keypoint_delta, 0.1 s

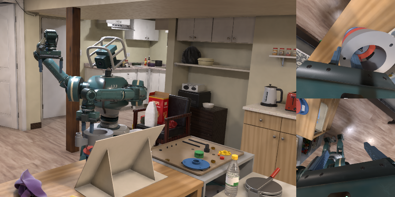R -571 185 1774, 0 100 0, -100 0 6, 110. L -287 472 1471, 0 100 -1, 97 0 -24, 29. Base. Camera 652, 1 18 98, 100 -5 0

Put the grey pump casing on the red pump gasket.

R500500500 L501517501487500502513500496 B500500500
